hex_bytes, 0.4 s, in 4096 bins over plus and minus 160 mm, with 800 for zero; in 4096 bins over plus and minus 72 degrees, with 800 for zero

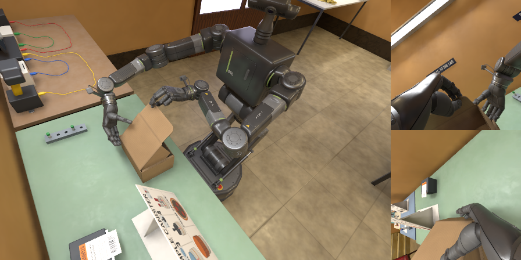R -215 694 542, 80 14 -58, -48 73 -49, 96, tips 15 -12 123, 21 105 124, 4 106 126, -13 107 122, -27 106 101. L -93 589 625, -72 55 -42, 45 83 33, 0, tips 15 -40 124, 24 -53 125, 6 -53 125, -9 -41 57, -21 -40 52. Base. Camera 1648, 11 76 65, 99 -14 0

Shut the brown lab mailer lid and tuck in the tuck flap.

8017FB80980980680C0008008008008008008008008008008008008007ED7EB8107F493789891A7FB813FFF8008008008008008008008008007F47F87FC7FB7F17EB800800800
